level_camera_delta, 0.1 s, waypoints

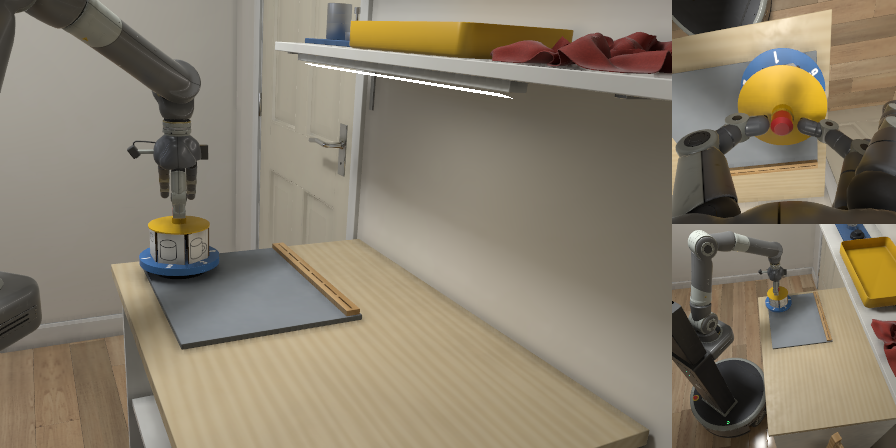R -328 394 1313, 0 100 0, -25 0 97, 34, tips 0 -30 158, 30 124 157, 0 27 160, -30 120 161. Base. Camera 541, 2 29 96, 100 -5 0

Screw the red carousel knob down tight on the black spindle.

R498500500500429500501t500500500i500499500m500501500r500504496 B500500500
